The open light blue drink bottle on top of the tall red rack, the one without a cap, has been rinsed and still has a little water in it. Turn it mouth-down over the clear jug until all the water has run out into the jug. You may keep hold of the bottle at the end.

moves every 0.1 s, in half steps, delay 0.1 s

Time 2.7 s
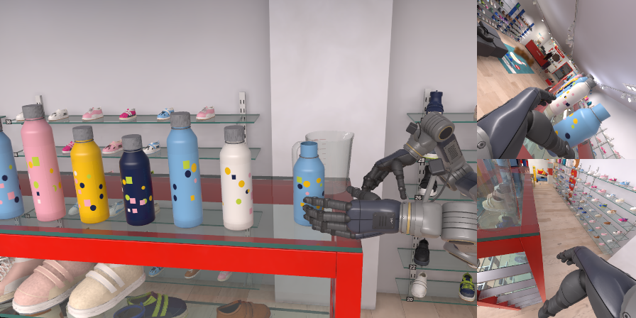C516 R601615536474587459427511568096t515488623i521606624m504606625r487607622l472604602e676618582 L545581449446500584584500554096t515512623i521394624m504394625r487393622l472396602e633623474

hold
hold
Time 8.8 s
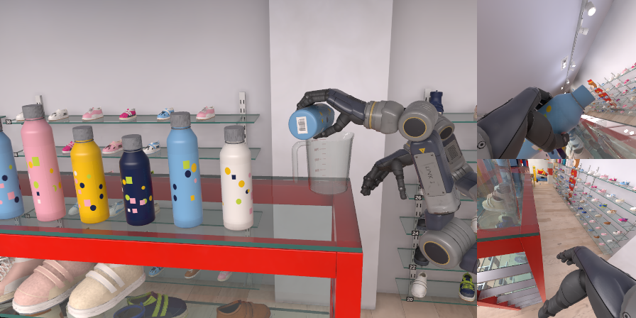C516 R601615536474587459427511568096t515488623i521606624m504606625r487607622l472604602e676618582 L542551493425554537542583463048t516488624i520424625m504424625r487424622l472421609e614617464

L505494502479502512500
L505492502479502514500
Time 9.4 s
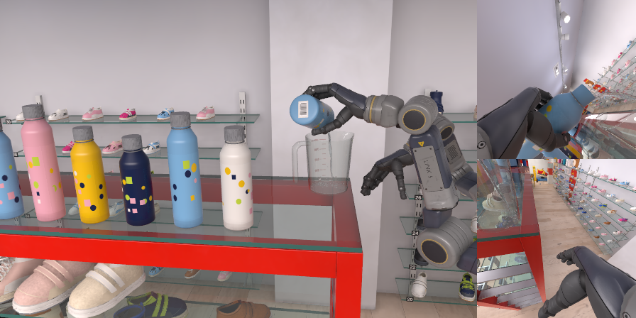C516 R601615536474587459427511568096t515488623i521606624m504606625r487607622l472604602e676618582 L542549495417550525529577442048t518488624i520424625m504425625r487424622l472422609e612616462

L509490507478504515500
L510490509478502516500
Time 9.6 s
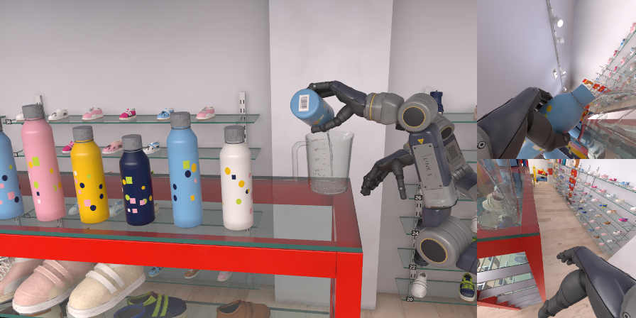C516 R601615536474587459427511568096t515488623i521606624m504606625r487607622l472604602e676618582 L542548496415548522524573436048t518488624i520424625m504425625r487424622l472422609e611615461

L510490511478502516500
L511490513475504518500
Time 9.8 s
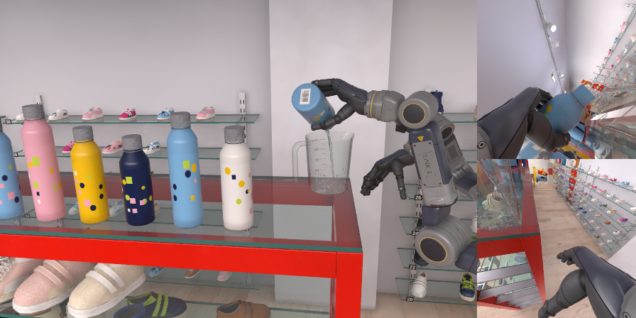C516 R601615536474587459427511568096t515488623i521606624m504606625r487607622l472604602e676618582 L543547498412543518518567428048t518488624i520424625m504425625r487424622l472422609e610614460

L514490514473504520500
L516490515473502520500
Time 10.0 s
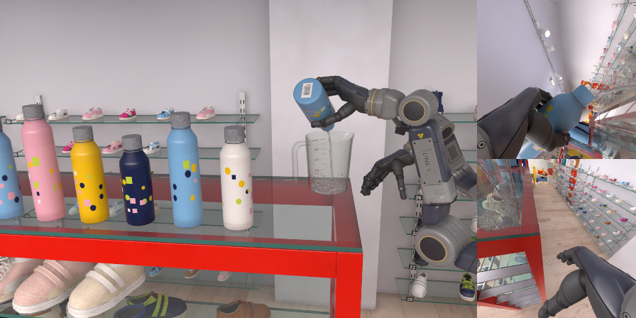C516 R601615536474587459427511568096t515488623i521606624m504606625r487607622l472604602e676618582 L544546499410540516513562423048t518488624i520424625m504425625r487424622l472422609e610614460

L517490517473502520500
L518490519471504521500e502496499
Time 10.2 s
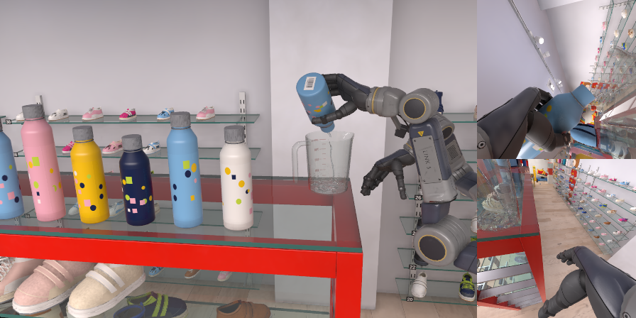C516 R601615536474587459427511568096t515488623i521606624m504606625r487607622l472604602e676618582 L545545501407534513508554417048t518488624i520424625m504425625r487424622l472422609e609613459

L519492518471504521500e503494501
L519492518474502522500
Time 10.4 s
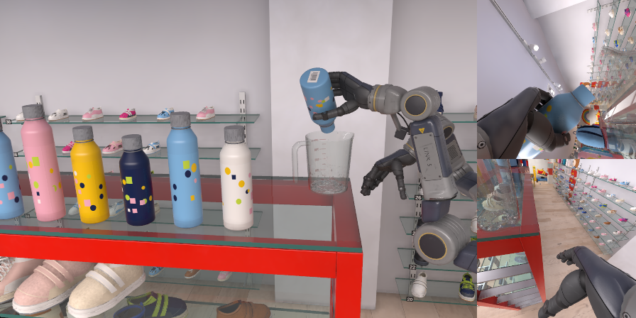C516 R601615536474587459427511568096t515488623i521606624m504606625r487607622l472604602e676618582 L546544503404527511503545411048t518488624i520424625m504425625r487424622l472422609e609612459

L519494518474500522500
L519496518471500521500
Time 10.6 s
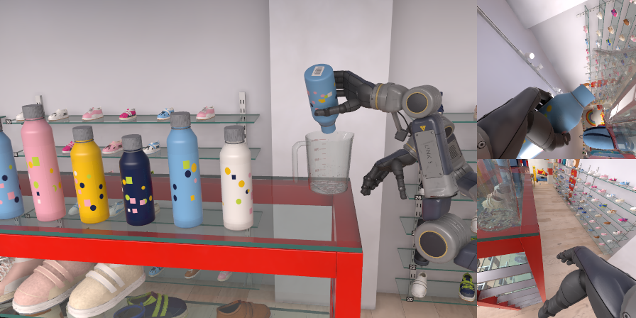C516 R601615536474587459427511568096t515488623i521606624m504606625r487607622l472604602e676618582 L548543506402520509499536407048t518488624i520424625m504425625r487424622l472422609e609612459

L521496518471500521500
L521496518474500522500
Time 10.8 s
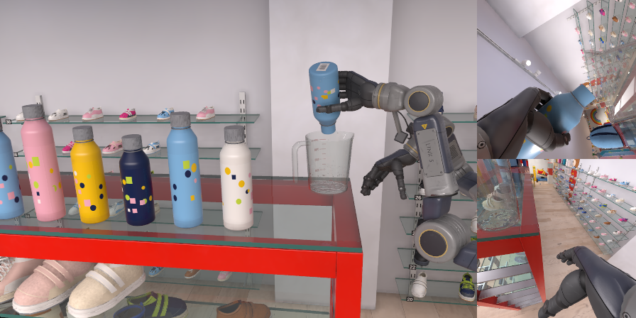C516 R601615536474587459427511568096t515488623i521606624m504606625r487607622l472604602e676618582 L550542508401513507497525403048t518488624i520424625m504425625r487424622l472422609e609612459

L521498516478500521500
L517498513480500516500
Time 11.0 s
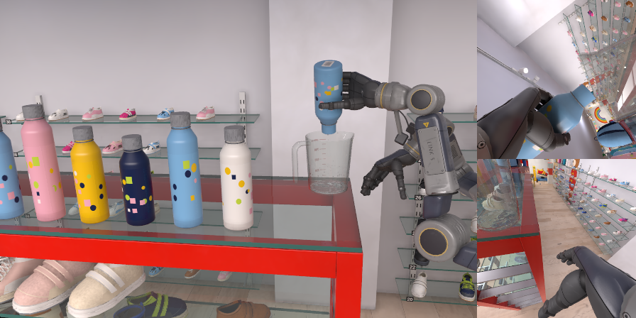C516 R601615536474587459427511568096t515488623i521606624m504606625r487607622l472604602e676618582 L552542511400505506495514401048t518487624i520424625m504425625r487424622l472422609e609611459

L513498508485500512500
L510498503490500508500
